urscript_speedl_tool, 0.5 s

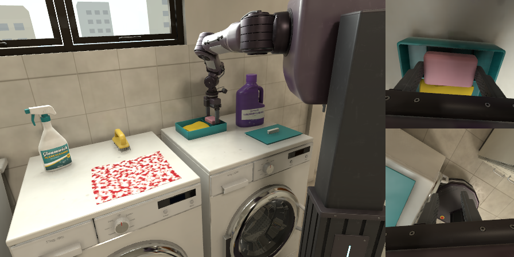R 624 344 1072, 0 100 1, 89 1 -46, 36. L 90 428 1271, 0 100 0, 45 0 -89, 83. Base. Camera 1335, -2 35 93, 100 5 0

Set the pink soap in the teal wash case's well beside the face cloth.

speedl(in_tool([0.001, 0.002, 0.000, 0.00, 0.00, 0.00]), a=5) # right
rq_move(172) # right
speedl(in_tool([0.002, 0.001, 0.041, 0.00, 0.00, 0.00]), a=5) # left
rq_move(76) # left
set_base([0.000, 0.000, 0.000])
